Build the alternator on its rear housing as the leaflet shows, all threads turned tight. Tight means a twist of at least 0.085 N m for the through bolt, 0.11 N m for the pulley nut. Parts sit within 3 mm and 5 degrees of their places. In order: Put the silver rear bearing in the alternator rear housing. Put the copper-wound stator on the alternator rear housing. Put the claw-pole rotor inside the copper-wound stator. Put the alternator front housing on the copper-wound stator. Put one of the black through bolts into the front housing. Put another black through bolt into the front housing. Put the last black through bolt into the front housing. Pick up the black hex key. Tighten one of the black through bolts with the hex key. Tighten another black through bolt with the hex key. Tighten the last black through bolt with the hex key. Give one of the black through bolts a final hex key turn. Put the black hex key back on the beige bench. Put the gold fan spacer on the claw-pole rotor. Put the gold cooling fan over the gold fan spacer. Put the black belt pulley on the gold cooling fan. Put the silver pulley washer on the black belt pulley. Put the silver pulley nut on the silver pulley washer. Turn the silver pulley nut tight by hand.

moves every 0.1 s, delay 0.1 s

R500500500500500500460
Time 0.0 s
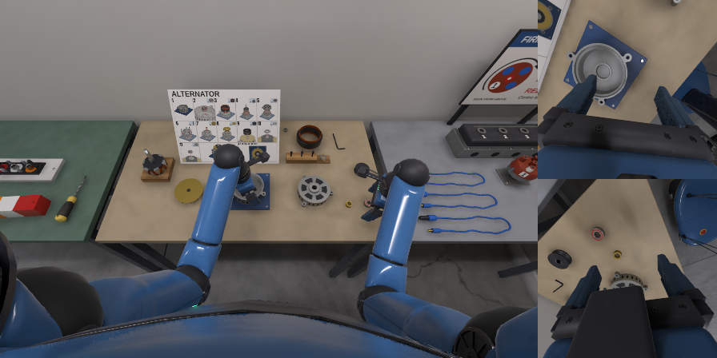C558 R583682338493599513461509408094e562651260 L485682352519597515536507407094e454650270

R501498502501502501460 L499493500501498499500
R503495504503505502460 L498482500502496496500
R505492507504509504500 L495471499504493493500
R507491510506513505500 L490462498505490491500
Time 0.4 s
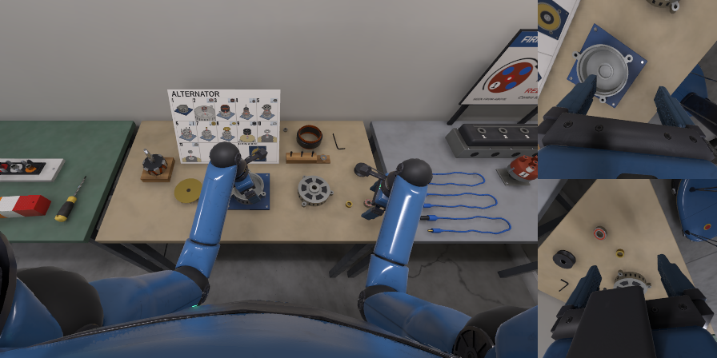C558 R584680340491598517453511412094e563650260 L484675352523595520543508410094e453650269

R508491513507514506500 L482460497506489490500
R509493514507515506463 L475462495507488489500
R510496514507515506500 L468467493506488489500
R510499514507515506500 L463472493506488489500
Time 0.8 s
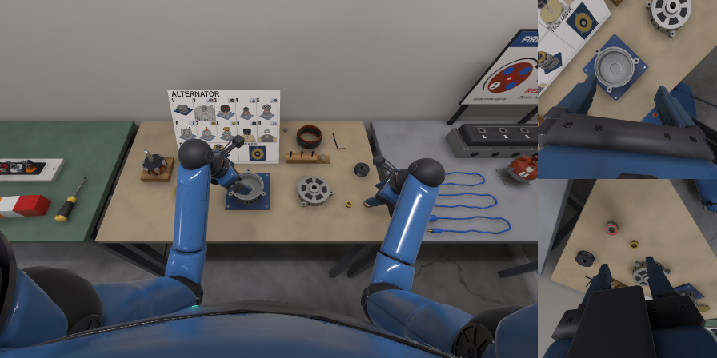C558 R588678346488595528436514425052e564650261 L475659350533589532558508419094e450651266

R509504514507515506500 L460478492506488489500
R509508512507515506500 L458482491506488489500
R507511510508515506500 L458486491506489490500
R506514508508515506500 L460490491506490490500
